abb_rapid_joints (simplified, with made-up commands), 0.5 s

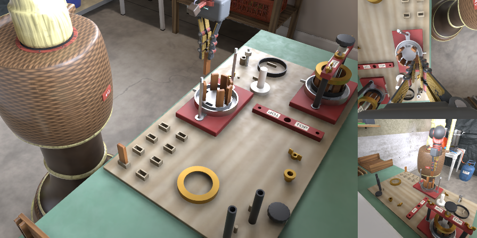R joints -11 8 34 101 0 37 -56, 516 96 973, -1 0 -100, -92 39 1, 8. Torso joints 265. Camera 663 -780 1530, -19 70 -69, 96 26 0
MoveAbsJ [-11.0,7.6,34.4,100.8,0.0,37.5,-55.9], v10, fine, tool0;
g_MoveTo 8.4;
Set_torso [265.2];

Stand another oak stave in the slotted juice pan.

MoveAbsJ [-11.4,13.2,38.2,98.9,0.0,29.6,-56.6], v150, fine, tool0;
g_MoveTo 0.0;
